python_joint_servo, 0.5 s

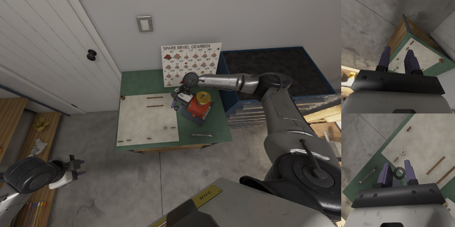R joints 58 53 -79 102 -69 66 -82, 436 -186 1039, -29 61 -73, 89 46 3, 31. L joints 41 71 -52 132 73 -92 -37, 360 330 1098, 0 0 -100, 100 -4 0, 36. Torso joints 584. Base. Head -28 68. Camera 210 -27 1628, 33 -18 -93, -47 -88 0
right.servo_j([1.016, 0.921, -1.379, 1.779, -1.204, 1.159, -1.432])
right.gripper.move(0.031)
left.servo_j([0.719, 1.242, -0.911, 2.298, 1.282, -1.612, -0.653])
left.gripper.move(0.036)
torso.move(0.584)
base.move(0.000, 0.000, 0.000)
head.move(-0.495, 1.188)

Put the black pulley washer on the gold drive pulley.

right.servo_j([1.059, 1.070, -1.354, 1.614, -1.029, 1.509, -1.832])
right.gripper.move(0.021)
left.servo_j([0.719, 1.241, -0.911, 2.298, 1.281, -1.613, -0.652])
head.move(-0.492, 1.188)
